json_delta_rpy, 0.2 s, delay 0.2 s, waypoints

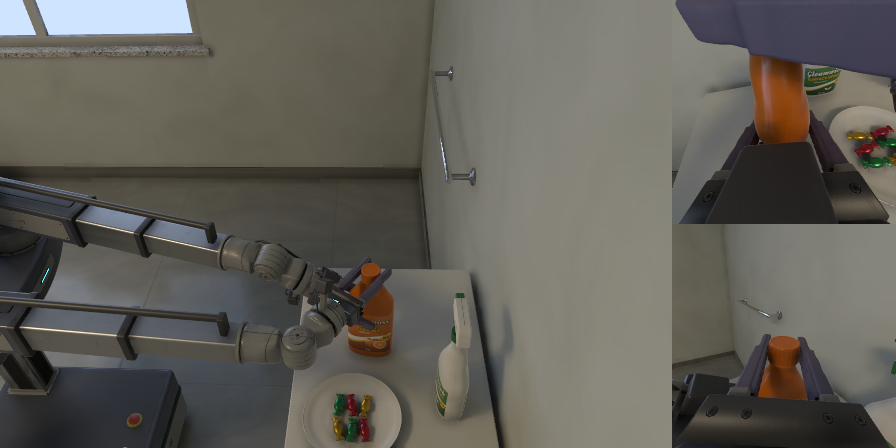R 945 -32 240, 57 82 0, 82 -57 0, 38. L 936 -47 121, 86 -12 -50, -14 -99 0, 59. Camera 935 -823 1065, -6 75 -66, 100 5 -3

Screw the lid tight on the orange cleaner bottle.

{"right": {"position": {"x": -0.3, "y": -1.5, "z": 2.0}, "rotation": {"roll": 0.0, "pitch": -0.1, "yaw": 0.6}, "grip": 0.37}, "left": {"position": {"x": 0.0, "y": 0.0, "z": -0.5}, "rotation": {"roll": 0.2, "pitch": 0.3, "yaw": 0.1}, "grip": 0.62}}
